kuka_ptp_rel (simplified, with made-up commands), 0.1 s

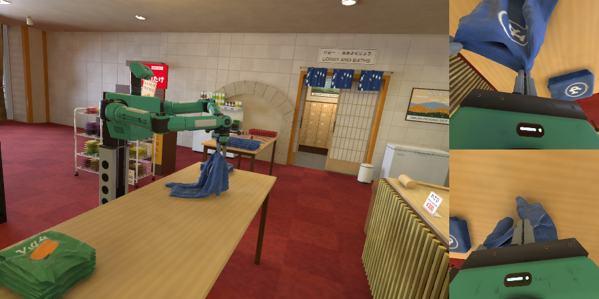R joints 86 9 -80 57 -100 90 34, 755 -20 256, 8 6 -99, 23 -97 -4, 3. L joints 102 21 -107 83 96 -80 -67, 673 90 255, 9 7 -99, -80 60 -3, 3. Torso joints 697. Base. Camera 1246 -1415 593, -33 92 -20, 93 35 10

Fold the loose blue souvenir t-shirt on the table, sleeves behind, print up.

R: GRIP(2.4)
L: GRIP(2.2)
